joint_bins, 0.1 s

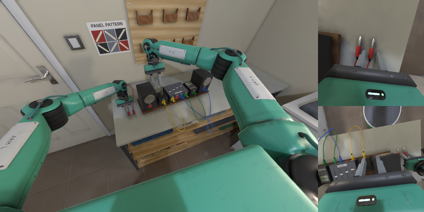R joints 94 24 -92 69 -74 106 -139, 652 -157 235, -34 -4 -94, -11 99 0, 31. L joints 79 10 -102 53 -74 85 -133, 660 60 19, -34 -4 -94, -11 99 -1, 32. Torso joints 647. Base. Camera 133 -22 635, 64 -18 -75, -28 -96 0

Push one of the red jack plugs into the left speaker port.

128 128 128 128 128 128 128 71 128 128 128 128 128 128 128 73 128 128 128 128
